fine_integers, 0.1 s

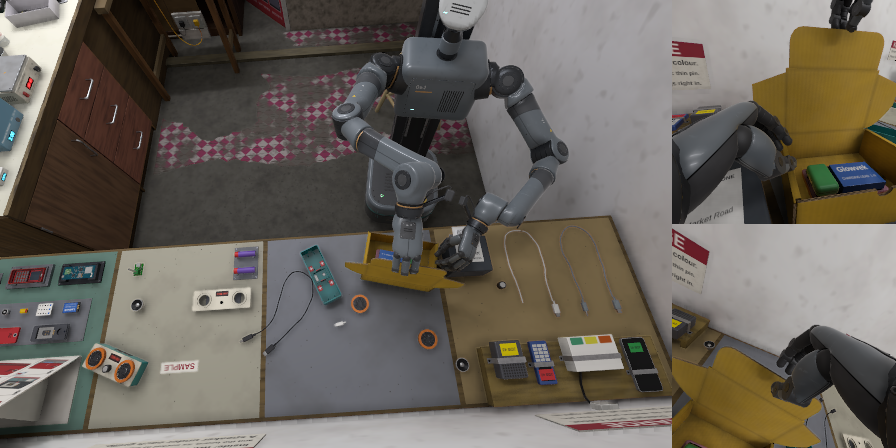R 779 -101 305, 24 9 -97, 97 -7 23, 22, tips 17 27 123, 25 67 124, 6 65 125, -14 65 121. L 700 31 104, 30 -66 -69, -94 -9 -33, 17, tips 17 -30 124, 25 -63 125, 6 -64 124, -14 -64 121. Base. Camera 1002 -239 1097, -36 -7 -93, -11 99 -3
77866,-10051,30501,21965,20786,3603,2201,1701,2747,12326,2531,6665,12433,560,6531,12455,-1420,6516,12133,69978,3098,10374,18552,-19237,10788,1695,1710,-2998,12377,2497,-6331,12503,560,-6355,12423,-1407,-6370,12121,0,0,0

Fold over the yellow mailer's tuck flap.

77869,-10053,29263,22094,20889,3388,1547,1700,2978,12327,2531,6264,12433,560,6030,12456,-1319,5909,12135,70081,3295,9553,18557,-19233,10783,1668,1718,-2979,12383,2484,-6354,12508,560,-6387,12442,-1451,-6358,12124,3,0,3
